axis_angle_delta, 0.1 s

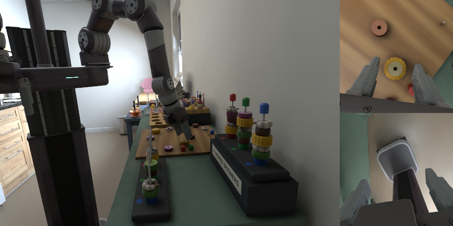R 309 -114 231, 0 0 -100, -26 -97 0, 94. L 367 418 63, 1 40 -92, 100 -5 -1, 55. Base. Camera 921 -23 317, -81 55 -23, 57 82 -4

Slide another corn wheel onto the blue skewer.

right position: 0.0 0.0 0.0
left position: 0.1 -0.2 -2.0; rotation: -0.07 -0.76 -0.65 0.6
base: 0.0 0.0 0.0
